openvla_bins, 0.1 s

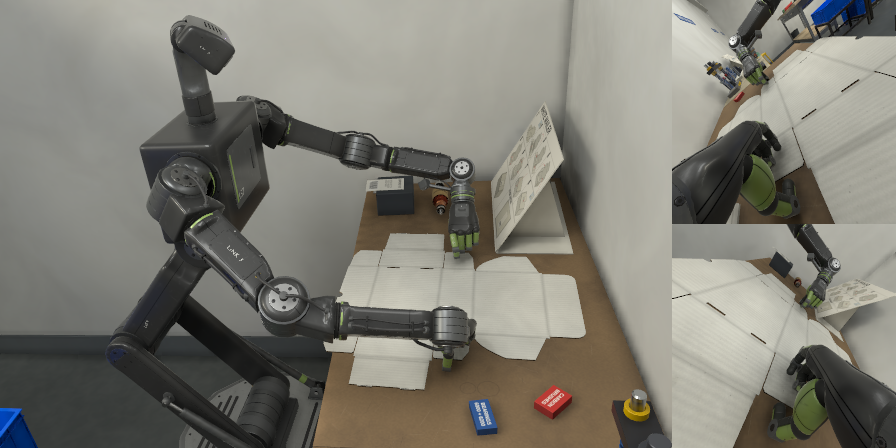R 237 273 1291, 14 79 60, 23 -61 76, 28, tips 16 17 106, 16 76 108, 6 43 74, -10 40 66, -21 39 60. L 317 82 1613, 8 93 36, 19 -36 91, 28, tips 16 -17 107, 16 -76 108, 6 -43 75, -10 -40 66, -21 -39 60. Base. Camera 884, -11 -87 -48

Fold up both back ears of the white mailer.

128 130 129 128 128 128 72 128 128 128 128 128 128 128 128 128 128 128 128 128 128 128 128 129 129 128 128 128 73 128 128 128 128 128 128 128 128 128 128 128 128 128 128 128 128 128 128
